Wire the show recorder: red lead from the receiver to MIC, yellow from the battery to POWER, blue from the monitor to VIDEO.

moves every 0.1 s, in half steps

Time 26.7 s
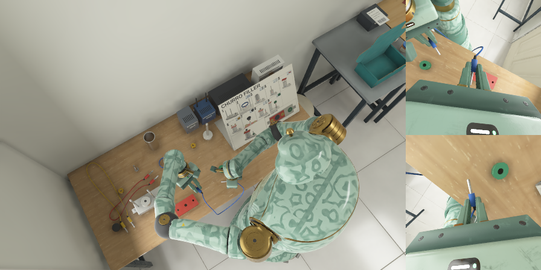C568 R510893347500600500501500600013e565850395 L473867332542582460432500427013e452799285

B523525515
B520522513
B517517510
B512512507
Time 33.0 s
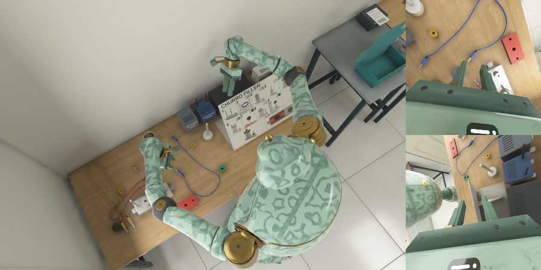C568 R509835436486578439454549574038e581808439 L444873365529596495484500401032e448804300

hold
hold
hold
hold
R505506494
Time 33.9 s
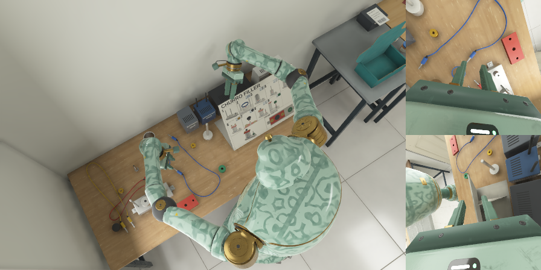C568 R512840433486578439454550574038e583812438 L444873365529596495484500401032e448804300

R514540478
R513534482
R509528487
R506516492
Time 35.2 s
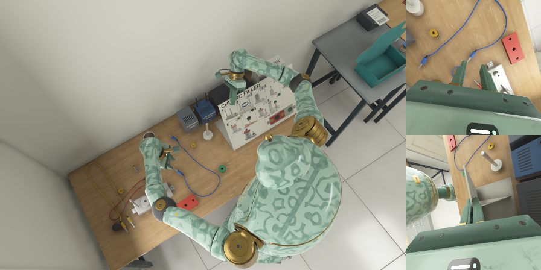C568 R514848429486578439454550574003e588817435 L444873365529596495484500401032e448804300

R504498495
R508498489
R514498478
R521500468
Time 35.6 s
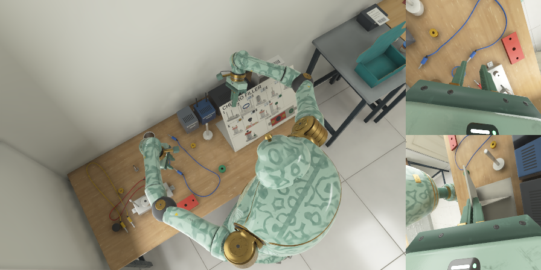C568 R516848426486578439454550574003e590817435 L444873365529596495484500401032e448804300

R525500459
R529500452
R534500446
R538500441e547496489
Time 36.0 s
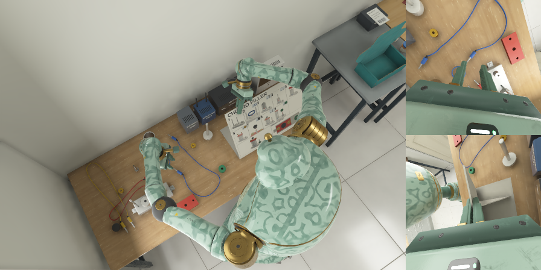C568 R522848416486578439454550574003e599816434 L444873365529596495484500401032e448804300

R539500439e545494488 Le497492500
R538500441e544488490
R536500442e539484491
R533500447
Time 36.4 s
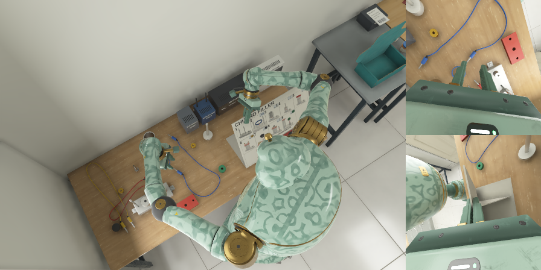C568 R530848403486578439454550574003e608813432 L444873365529596495484500401032e448803300

R528500454
R524500463
R516500474
R512500484
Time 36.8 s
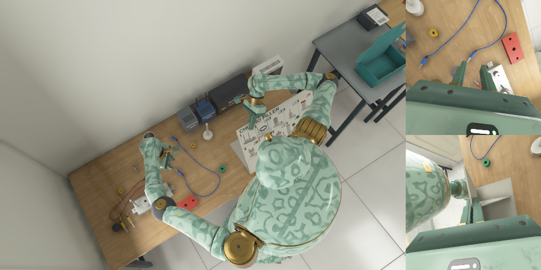C568 R534848397486578439454550574003e614810431 L444873365529596495484500401032e448803300

hold
R502500497498500499525
hold
hold
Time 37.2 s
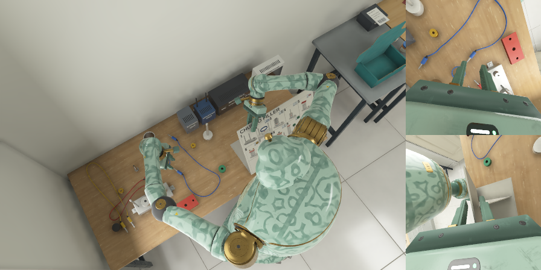C568 R535848396487578438454550573028e614810431 L444873365529596495484500401032e448803300

hold
R500496500
R498488503
R495478511
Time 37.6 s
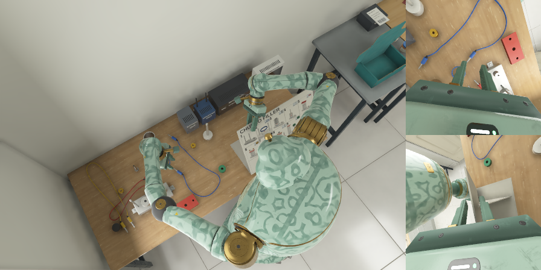C568 R534847397487577438454550573028e614809431 L444873365529596495484500401032e448803300

R489464519
R485452524
R488454521
R491464516
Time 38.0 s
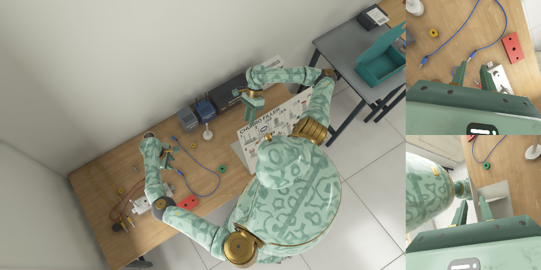C568 R531838401487578438454550573028e611806433 L444873365529596495484500401032e448803300

R494480508
hold
hold
hold
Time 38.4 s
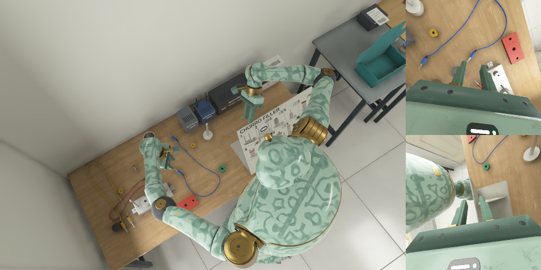C568 R531837402487577438454550573028e609806434 L444873365529596495484500401032e448803300

R503476500502502501504 L495502496500492503500
R506452502506504502500 L486504495499480504500
R506428512512510504500e514452505 L469510488501468506500
R507412525516514504500 L450518481500462507500
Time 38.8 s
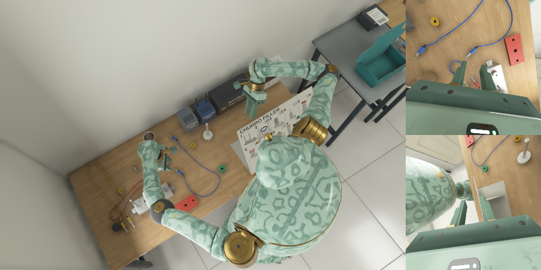C568 R532825404482581444457545578032e611800435 L439875364526597500501500400032e446803297

R507408535521518505500 L433526474500458507500
R508412543523522506500 L424528472499458509500
R507422545524524505500 L423528470499460509500
R508434543522522504500 L429526471498464506500
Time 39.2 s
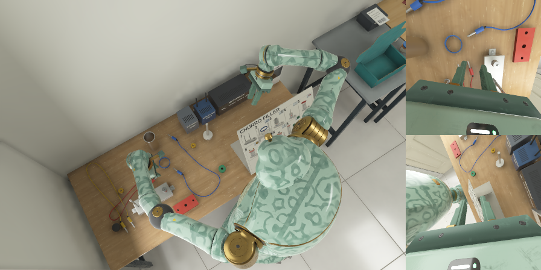C568 R533808412472588462469529590032e617784434 L424881357520598506530499405032e445805293

R505452533518516503500 L446520479499474504500
R504470522512510501500 L465512487499484504500
R502486511507504500500 L482506494
R501496506503502500500
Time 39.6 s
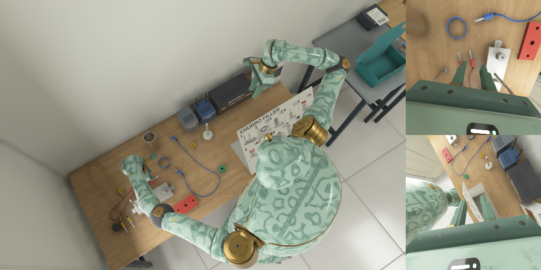C568 R534802417468590471475522594032e617784434 L417884355518598507540499408032e446807294

hold
hold
hold
hold
R501494498e502494501 L500492500
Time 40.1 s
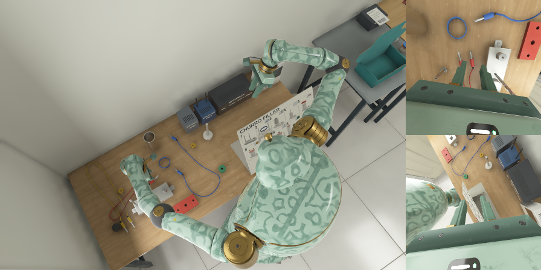C568 R534802417468590471475522594032e616784434 L417884355518598507540499408032e446807294

R501480498e500480500 L502478501e510504497
R502464497e497468500 L500462500e518504498
R501452498e492468504 L500452497e520496500
R500450497e489470505 L501452498e520488502
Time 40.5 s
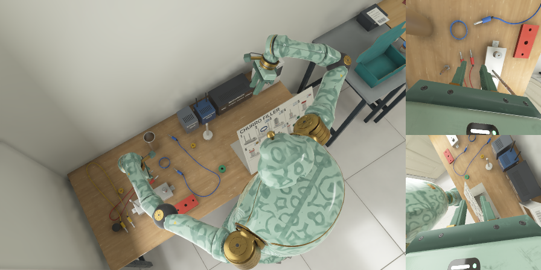C568 R534794417468590471475522594032e616779434 L417875355518598507540500408032e449807294

R498456499e492466504 L501460498e520484507
R500468500e501460498 L501470498e524482515
R500482500e508462496 L501484498e524486518
Re505480496 Le515498513
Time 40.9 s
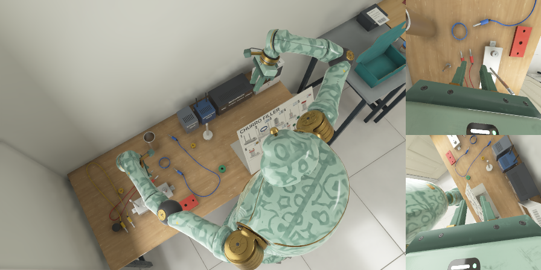C568 R534789417468590471475522594032e616772434 L417870355518598507540499408032e453803296

hold
hold
hold
hold
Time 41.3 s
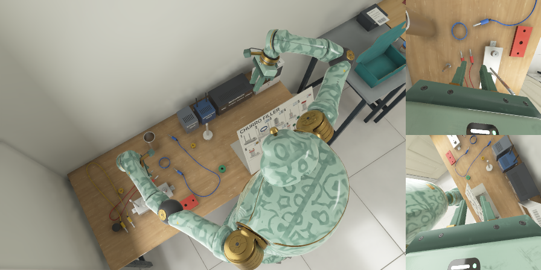C568 R534789417468590471475522594032e616771434 L417870355518598507540499408032e454804297

B499504494
B498511481
B497520465
R499498494 B496528450
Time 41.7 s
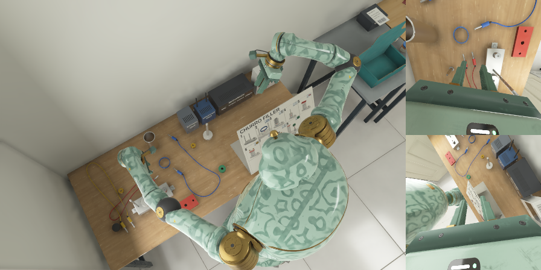C568 R539789413466590473482522596032e621771427 L418870360518598506533499406032e451804298

B495535438
B494539431
B494540428
B494540429
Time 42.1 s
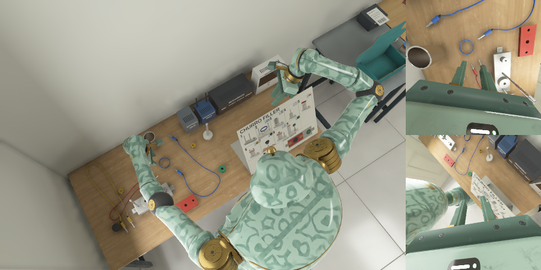C568 R553789399461590480502522598032e635771398 L424870371519598502514499401032e444804304

B495537435
B495532444
B496525456
B497517470
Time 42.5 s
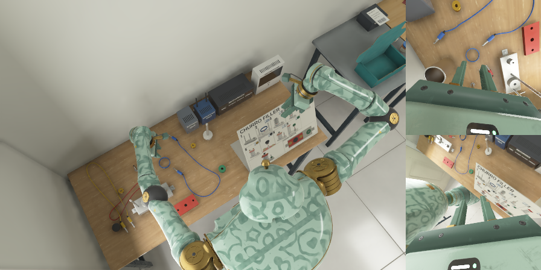C568 R561789387459590487516522596032e643771371 L429870379519598499499499400032e439804311

B499508487
hold
hold
hold
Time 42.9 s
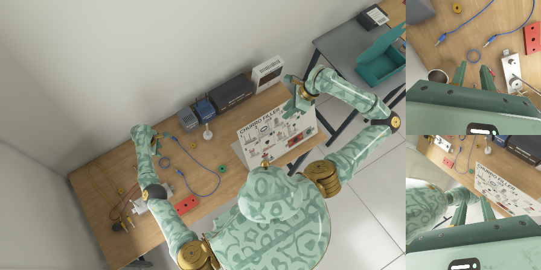C568 R561789387459590487517522596032e643771367 L429870380519598499498499400032e438804311

hold
L498490496500488500520
L494484491501474498500
R501500498500498500500 L486494478501458498500
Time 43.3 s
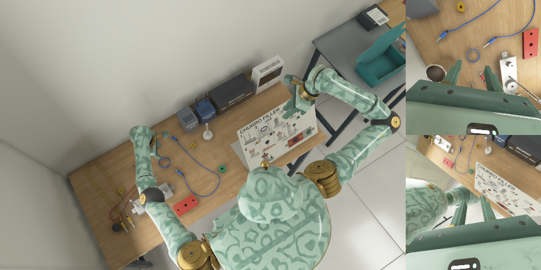C568 R561789387459590487517522596032e643771367 L428868379520598502510500401052e436805309

R498500496 L475512462501448496500
R499500494 L464536447501444496500
R499500494501498498500 L458558438502446497500
R499502494 L454580430502448497500
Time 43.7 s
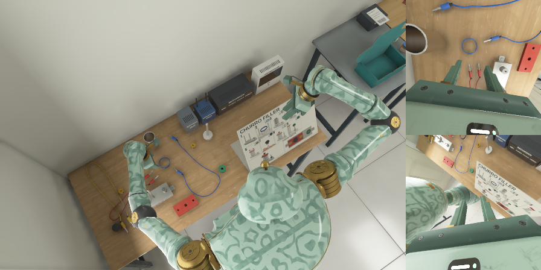C568 R561789386459590486516522596032e643771368 L421877367519598511548500412052e427813294

R497502493498498499500 L456590431502452497500
R499502492498498499500 L460590439501462498500
R500502493500496500500 L468584452503470500500
R501502496 L479566468503482500500
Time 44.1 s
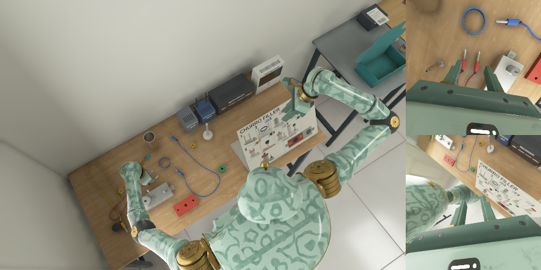C568 R561790384460590485514522597032e643772368 L413896356518597517570500428052e427821281

R500502497 L490544483502492501500
L496522495
hold
L500500500500500500500
R501498498
hold
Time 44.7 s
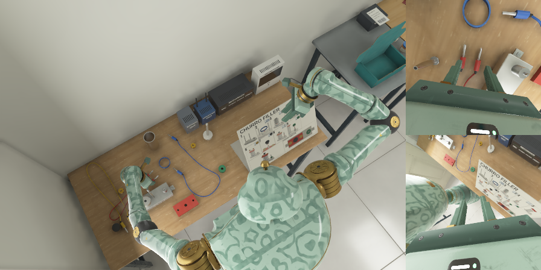C568 R561790384460590485514522597032e643772368 L412900354517597517571500429052e428823281

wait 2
L501502498
L500506497
L498508496
L496508495
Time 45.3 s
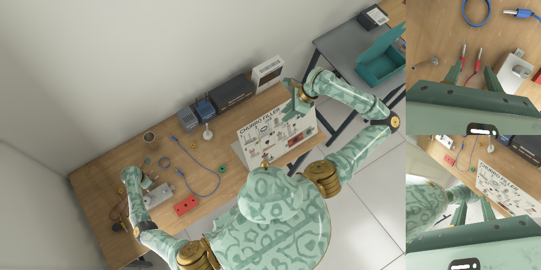C568 R561790384460590485514522597032e643771368 L412901354517597517571500430052e428823281

L498510496
L500510497
L500510497
L500510500
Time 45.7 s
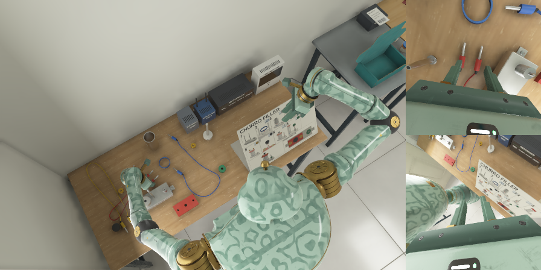C568 R561790384460590485514522597032e643771368 L412903354517597518571500430052e429823282

L501498498
L501498498
hold
hold
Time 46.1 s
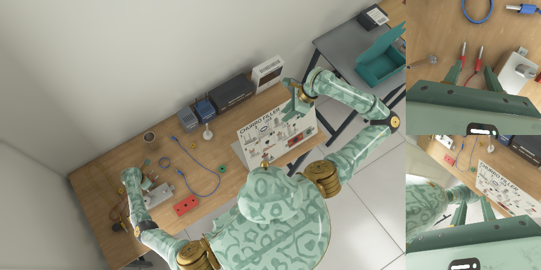C568 R560790384460590485514522597032e643771368 L411903354517597517571500430052e429823282

hold
hold
hold
L500502500500500500488
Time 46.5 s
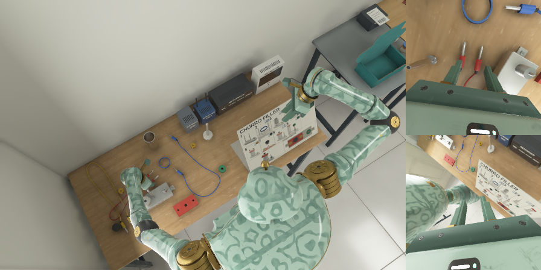C568 R561790384460590485514522597032e643771368 L412903354517597517571500429052e429823282

hold
hold
hold
L501500498500500500486
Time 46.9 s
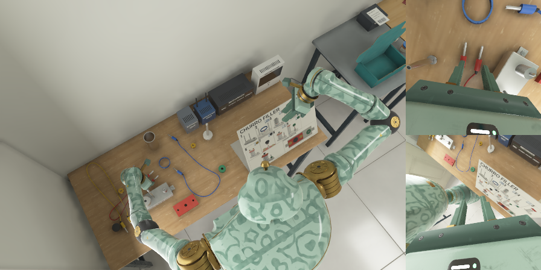C568 R561790384460590485514522597032e643771368 L412903354517597518571501430040e429823282

hold
L500500500500500500474
hold
hold
